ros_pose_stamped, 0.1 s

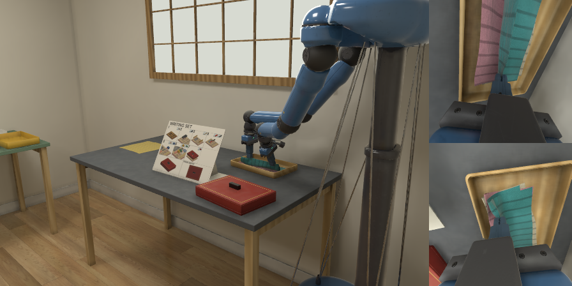R 615 -261 71, 0 1 -100, -16 -99 -1, 2. L 461 -239 57, -7 -42 -90, -14 -89 43, 2. Base. Camera -344 1499 654, 55 -80 -25, -83 -56 -2
right_pose: {position: {x: 0.6149, y: -0.2610, z: 0.0708}, orientation: {x: -0.997, y: 0.080, z: 0.002, w: 0.003}}
right_gripper: {position: 0.0015}
left_pose: {position: {x: 0.4614, y: -0.2389, z: 0.0569}, orientation: {x: 0.973, y: -0.077, z: -0.020, w: 0.217}}
left_gripper: {position: 0.0019}
base: {forward: 0.0000, left: 0.0000, turn_left: 0.000}

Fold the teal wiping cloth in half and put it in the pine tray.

right_pose: {position: {x: 0.6151, y: -0.2608, z: 0.0707}, orientation: {x: -0.997, y: 0.080, z: 0.002, w: 0.003}}
right_gripper: {position: 0.0010}
left_pose: {position: {x: 0.4616, y: -0.2389, z: 0.0569}, orientation: {x: 0.973, y: -0.078, z: -0.020, w: 0.217}}
left_gripper: {position: 0.0000}
base: {forward: 0.0001, left: -0.0001, turn_left: 0.000}
